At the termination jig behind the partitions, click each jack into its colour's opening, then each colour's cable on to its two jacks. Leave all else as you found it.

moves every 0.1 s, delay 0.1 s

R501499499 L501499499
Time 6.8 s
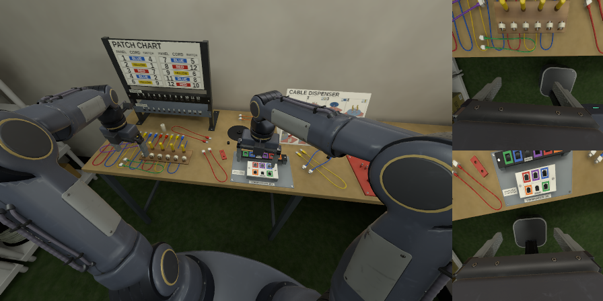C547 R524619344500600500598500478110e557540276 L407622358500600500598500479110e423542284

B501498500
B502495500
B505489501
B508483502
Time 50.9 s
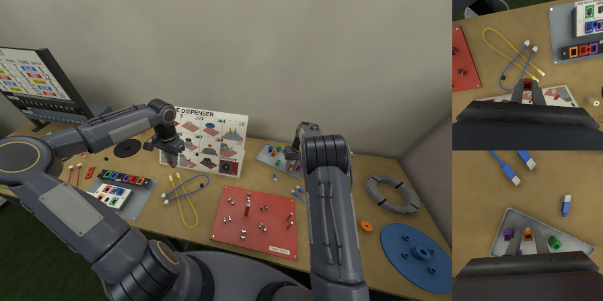C547 R578668377500600500400500502028e553573311 L444635354494599489411500546016e398567300

hold
hold
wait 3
R500494498
R500488498
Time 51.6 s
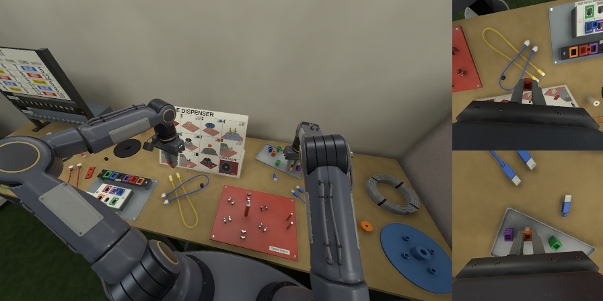C547 R578668377500600500400500502016e553573311 L444635354494599489411500546016e398567300

R499477498
R498468496500498500500
R493460489500496500500
R489458481500494500500
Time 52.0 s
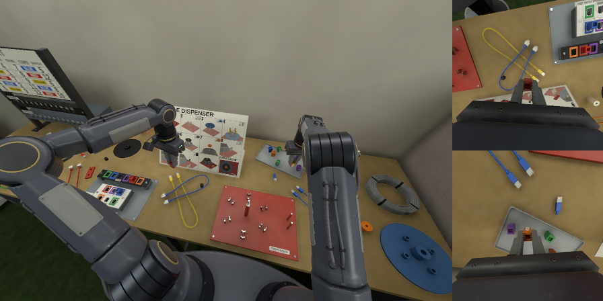C547 R577658375500600500400500500016e553569308 L444635354494599489411500546016e398567300

R484455474500491500500
R481457470499490500500
R480456468499489500500
R480457468499489500500
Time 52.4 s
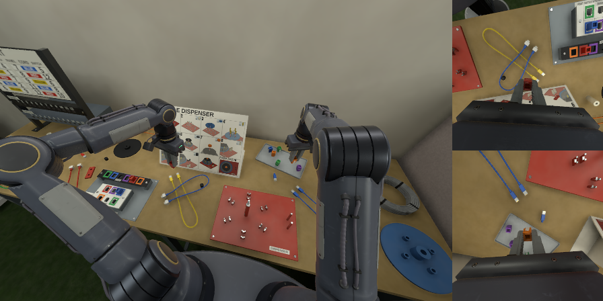C547 R570639365500600500401500487016e550554296 L444635354494599489411500546016e398567300

R481458470500490500500
R484464474500491500500
R489473481499493500500
R494484488499496500500
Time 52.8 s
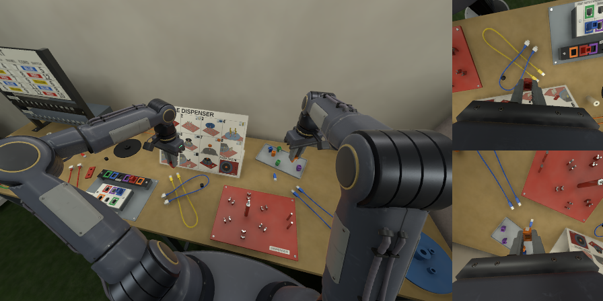C547 R562623353500600501404500473016e548543280 L444635354494599489411500546016e398567300

R497493494
hold
hold
hold
B499503502
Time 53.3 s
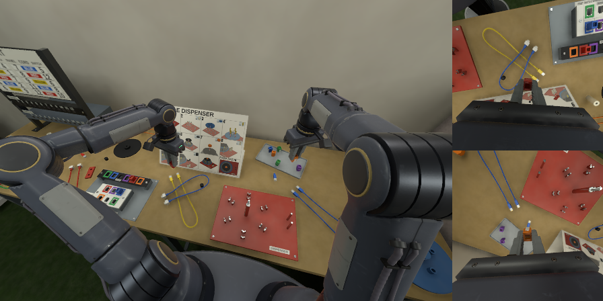C547 R561620351500600500404500471016e549541277 L444635354494599489411500546016e398567300

B497513510
B494527521
B491541532
B488551539
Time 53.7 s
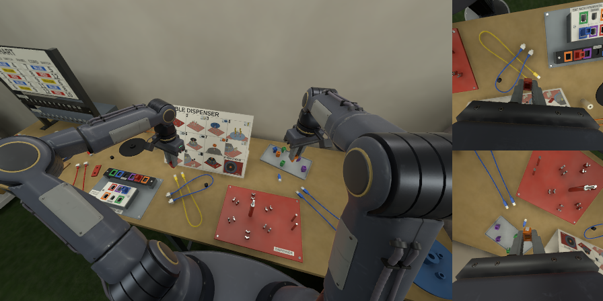C547 R561620351500600500404500471016e547541276 L443635354494599489411499546016e397567300

B486556543
B485558546
B486556545
B488549540
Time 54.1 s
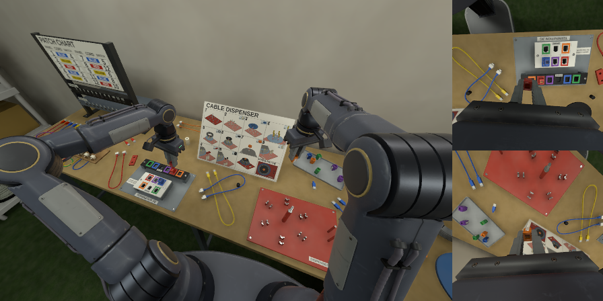C547 R561620351500600500404500471016e549541276 L444635354494599489411500546016e398567300

B490540532
B494527521
B497514510
hold
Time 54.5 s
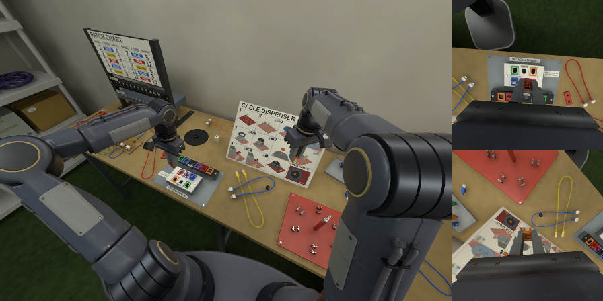C547 R562620351501600500404501471016e550541277 L445635354495599489411500546016e400567300

R503500499
L500499499
hold
L498499499500500500500
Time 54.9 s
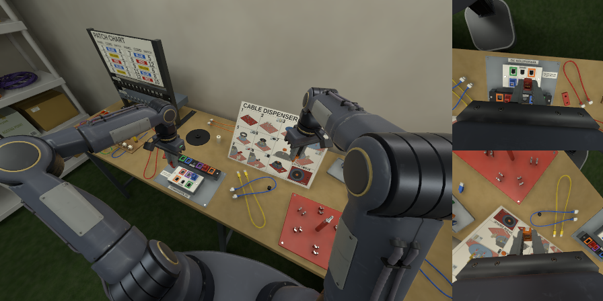C547 R561620351500600500404500471016e548541277 L444635354494599489411500546016e398567300

L501499499
hold
hold
hold
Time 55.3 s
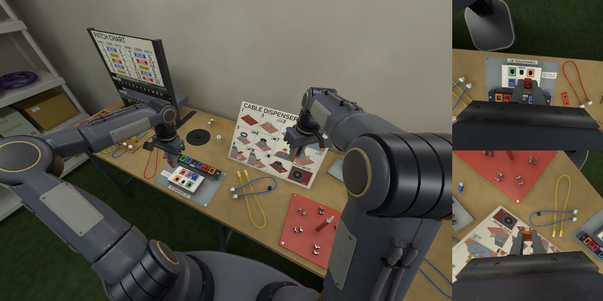C547 R561620351500600500404500471016e549541277 L444635354494599489411500546016e399567300

R496500499500495500500 L501505503
R491502501500490500500 L503513509
R483504503500481500500 L505524517
R477506504500473500500 L506532523
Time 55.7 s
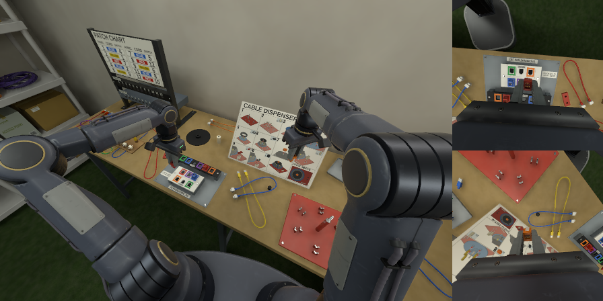C547 R559621352500600500407500464016e548541277 L444638356494599489411500546016e399569303

R472507505500468500500 L505533521
R470507505500466501500 L504529515501499500500
R469506505500465501500 L502522507
R470506505500465501500 L501515501
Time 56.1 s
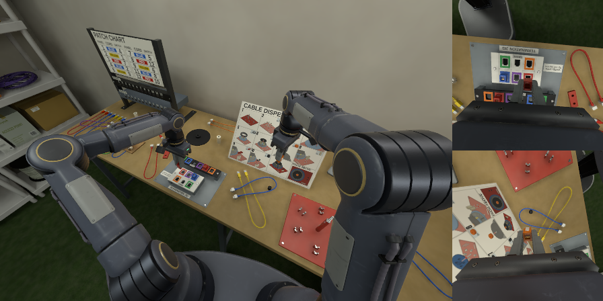C547 R548624354500600499432500427016e547542279 L446652365494599489411500545016e400578312

R469507505500465500500 L501512499e498509504
R471508505500466500500 L501510499e498510504
R470508505500465501500 L501506499
R470507505500465501500 L500502499
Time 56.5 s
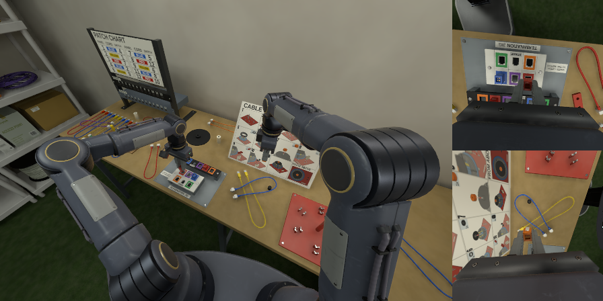C547 R534627357501600499477500403016e545545283 L446658366494599489411500545016e400582314

R469506505501465501500 L501500498
R468507505501464500500
R469508505500464500500 L501499499
R470507505500466500500
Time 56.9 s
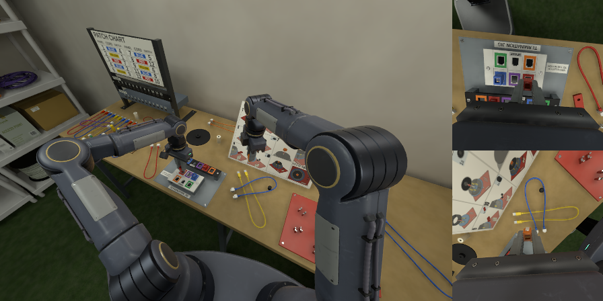C547 R520630359500600500530500405016e542548287 L446658366494599489411500545016e399582315

R470507505500466501500
R471507505500466501500
R473507504500468500500
R478505503500474500500
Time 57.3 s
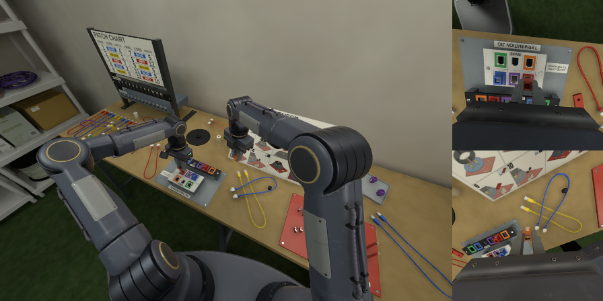C547 R507633362500600500573500432016e538553293 L446658366494599489411500545016e400582315

R485502501500483501500
R493501501500492501500
R498500500501497500500
hold
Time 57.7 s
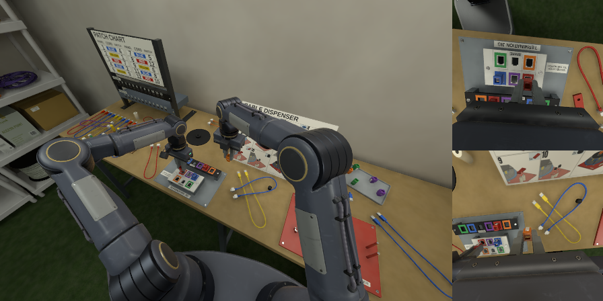C547 R500635363500600499589500454016e536557296 L446658366494599489411500545016e400582315

hold
hold
L500501499
L500502499
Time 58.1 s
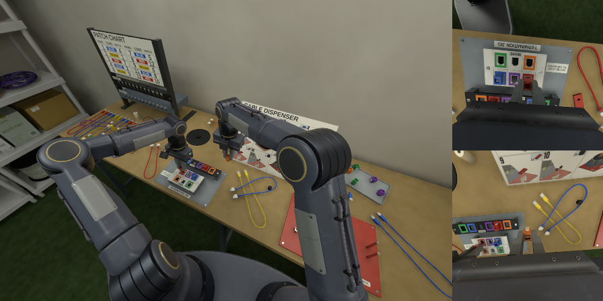C547 R500635363500600500589500454016e535556296 L446658366494599489411500545016e400582315

L500505499500501500500
L500507499
L500509499
L500509499500500500500
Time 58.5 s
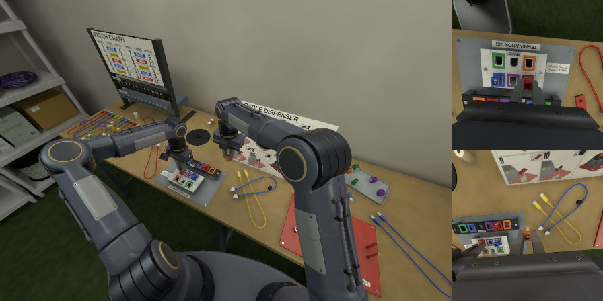C547 R500635363500600500589500454016e535556296 L446661366494599489411500546017e399583315

L499509499
L499511499
L499511499
hold
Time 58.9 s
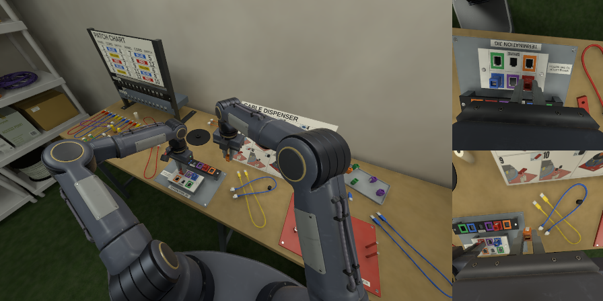C547 R500635364500600500589500454016e535557296 L446663366495599489411500546017e399584316

R501499499
L500508498
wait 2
L500505498
L500502499500500500510
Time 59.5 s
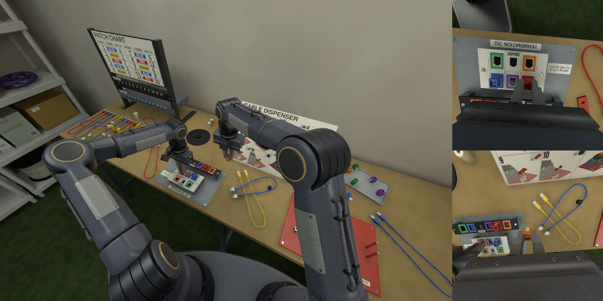C547 R500635364500600500589500454016e535557296 L446663366494599489411500546016e399585316

L500501499500500500508
hold
hold
hold
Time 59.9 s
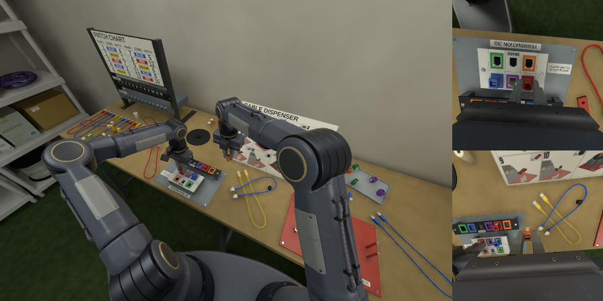C547 R500635363500600500589500454016e535556296 L446663366494599489411500546024e399584316

L501499498
L501498498
L501494499
L501490499
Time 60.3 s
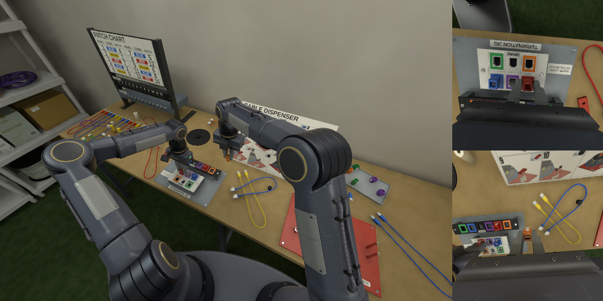C547 R500635363500600500589500454016e535556296 L446663366494599489411500546024e399584316

L501482500500499500500
L500476500500497500500
L499476502501491501500
L498480505502484502504e503493499
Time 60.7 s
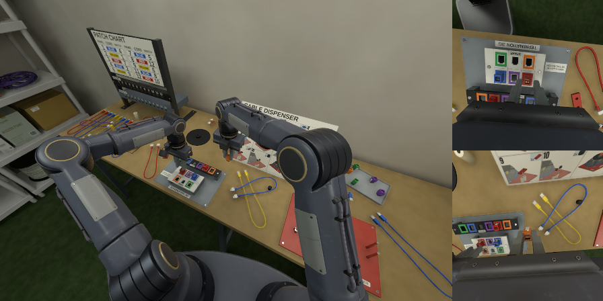C547 R500635363500600500589500454016e535556295 L446655366495599489410500543024e400581314

L497485510502476502500
R500501499 L496490512503469503500
R495504500 L496492513503466503500
R488509501 L496491513503466503500
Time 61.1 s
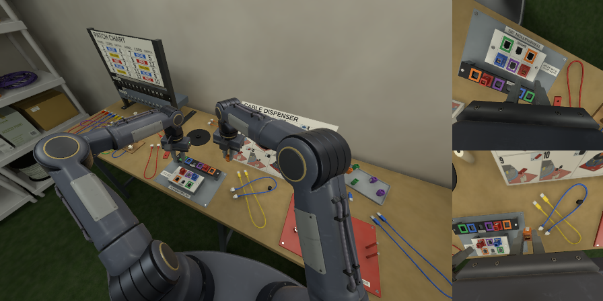C547 R500636363500600500589500454016e535557296 L444650371495599490400495505028e402577314

R476518504 L495492513503466502500e506497503
R467526506 L495492514504465502500e505498503
R465530507 L495492514503464502500e506498504
R469528506 L496492513503466502500e507497505
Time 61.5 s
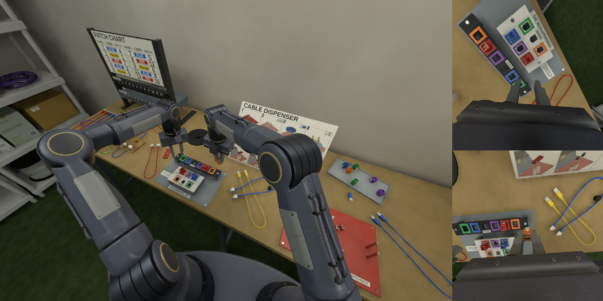C547 R489645366501600500589499454016e528563300 L442647377497600492411494455028e405575315

R479525503 L496491513503465502500e508498505
R490519501 L496491513503465502500e508498505
R497515500 L496491513502465502500
R500513499 L496492514502465501500
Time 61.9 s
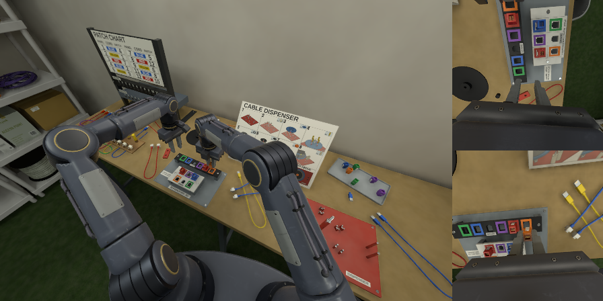C547 R481655367500600500589500454016e521572303 L440643383497600494446494416028e408574316

R501510499 L495493513503466501500
R501506499 L495492513503466501500
R501503498 L495491513502465501500
L496491513502464500500e507504508
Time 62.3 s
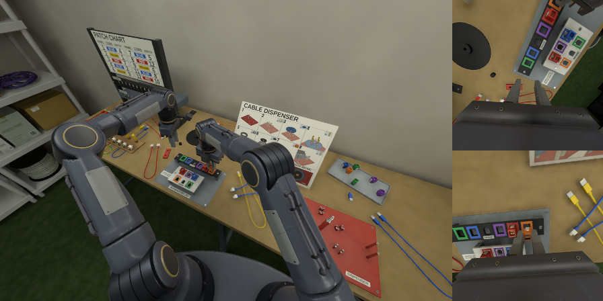C547 R481659367500600500589500454016e521574304 L437640390498600497495497400028e411572318

L496492513502465500500
L496492513502465500500
L496492513502466500500
L496492512502468500500
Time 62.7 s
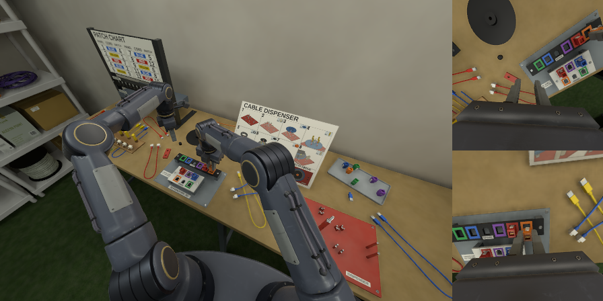C547 R481659367500600500589500454016e521574304 L435637396500600499545499411028e414573320

L496494509501475500500
L498495506501482500500
L500497503500491500500
L501498500500497500500
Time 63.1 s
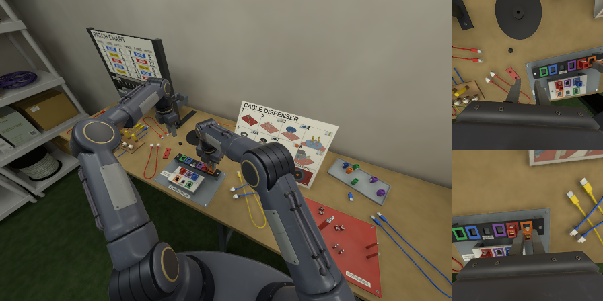C547 R481659367500600500589500454016e521574304 L434635400500600500572500431028e417573323

hold
L500499498
hold
hold
hold
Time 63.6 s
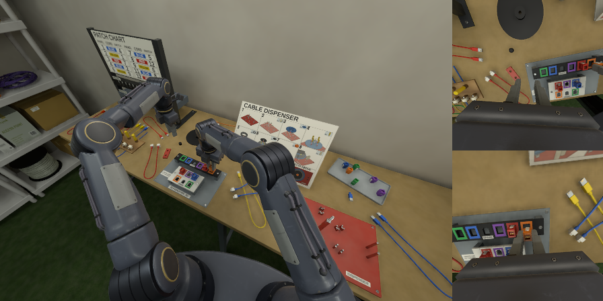C547 R481659367500600500589500454016e521574304 L433635400500600500573500432028e418573323

L500498498
hold
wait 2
R501500500
R500502500499499500500
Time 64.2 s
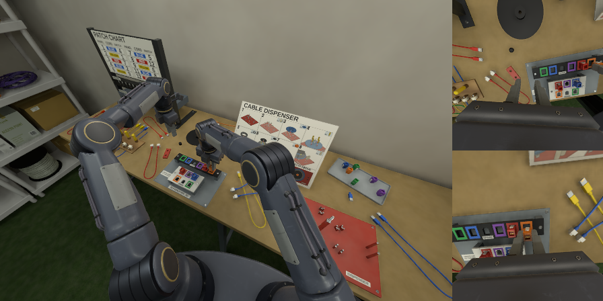C547 R481659367500600500589500454016e521574304 L433635400500600500573500432028e418573323

R500504500
R501507500
R501509499
R501509498
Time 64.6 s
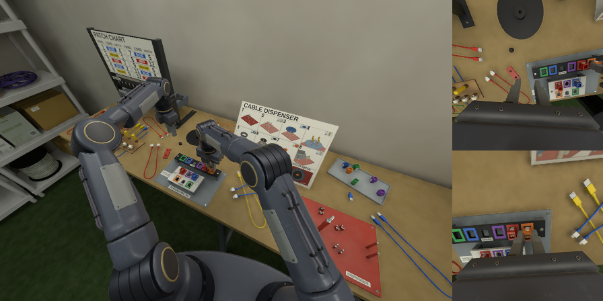C547 R480661368500600499589500455016e520576305 L433635400500600500573500432028e418573323

R501509498
R501511498
R501510498
hold
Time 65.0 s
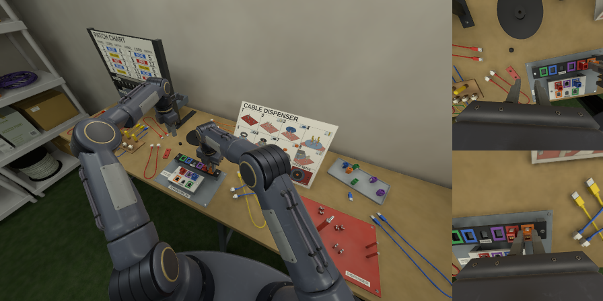C547 R480663368500600500589500455016e520577306 L433635400500600500573500432028e418573323

R501508498
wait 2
R501504499
R501501499499500501510
R501500499500500501508 L501499499
hold
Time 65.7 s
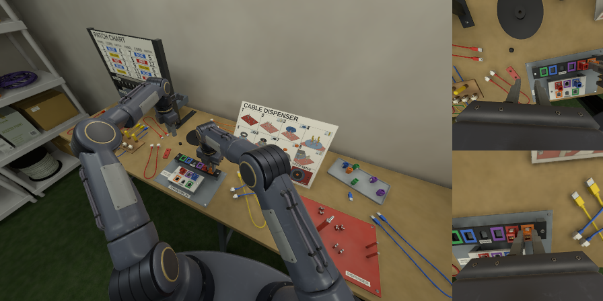C547 R480663368500600499589500455016e520577306 L433635400500600500573500431028e418574323

hold
L501498497
R500495498 L504495493
R500489498 L508491486
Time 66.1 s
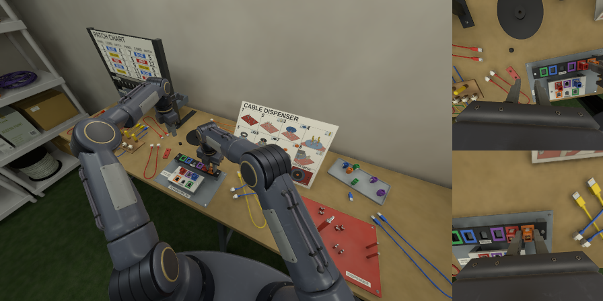C547 R481663368500600499589500455024e520577306 L433635400500600500573500431028e418573323

R501481498500500500500 L515484474e493483483
R503474497 L520478464
R508467492500499500500 L523474460
R514463487500498500504 L524474459
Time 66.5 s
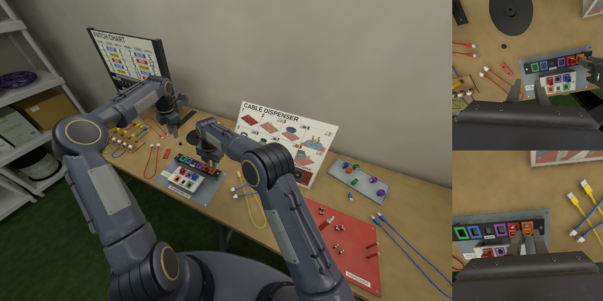C547 R481656368500600499589500455024e521574304 L439629390500600500573500431028e415566315

R521461482500496500500 L520480466
R524462479500496500500 L514486476
R520471482500497500500 L507493488
R514481488500498500500 L503497496
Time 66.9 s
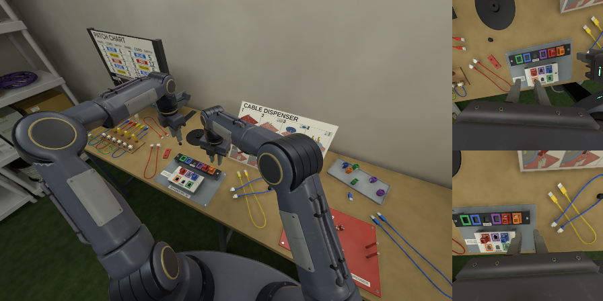C547 R488640361499600500591500459026e529560297 L447621377500600500573500432028e416556305

R507490494
hold
R501499498
hold
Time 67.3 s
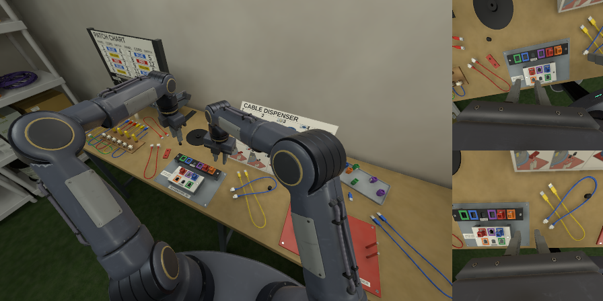C547 R492635358499600500592500461028e532556294 L447620376500600500573500432028e416556304

hold
hold
B500497499
B501489494
B502477488
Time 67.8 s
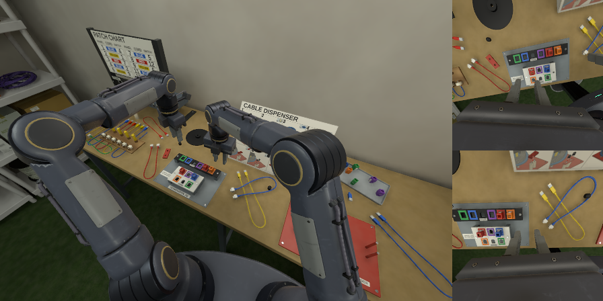C547 R492635358500600499592500461028e532556294 L448620376501600500573500432028e416556304

B503465482
B503454477
R501499499500499500500 B504445472
B504439470
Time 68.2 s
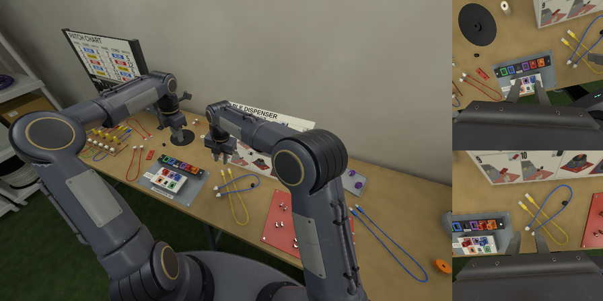C547 R493635358500600499592500461028e530555294 L448620376500600500573500431028e413556304

B504435467
B504435467
L499499498 B504435467
B504439469
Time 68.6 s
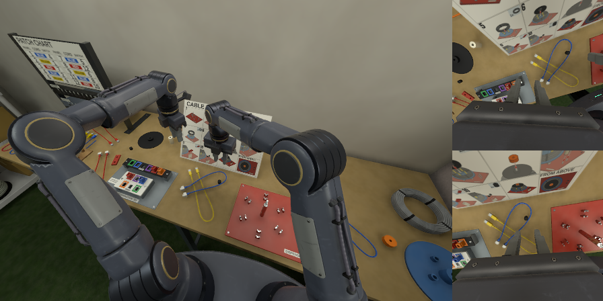C547 R492635358500600499592500462028e528556295 L448620376500600500573500432028e411556304

B503446472
B503452475
B503463481
B502475487
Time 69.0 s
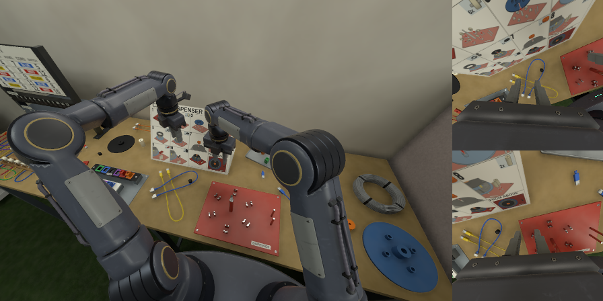C547 R491635358500600499592500462028e529556295 L447620376500600500573500432028e412556304

R498500499 B501487493
hold
hold
hold
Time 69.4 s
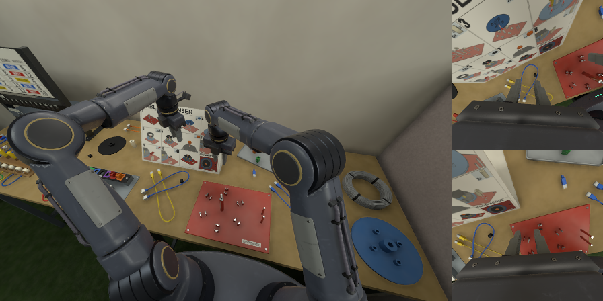C547 R492635358500600499592500462028e532556294 L447620376500600500573500432028e416556304

hold
hold
hold
hold
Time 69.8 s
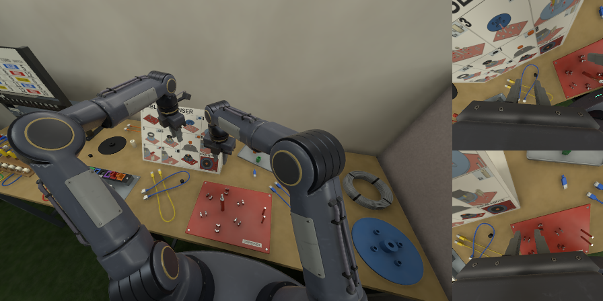C547 R492635358500600499592500462028e532556294 L447620376500600500573500432028e416556304

R502500499 L502499499
R508501501500499500500 L508496498
R516504503500498500500 L516492497
R530508508500496500500 L529486495
R541512512500494500500 L541481494
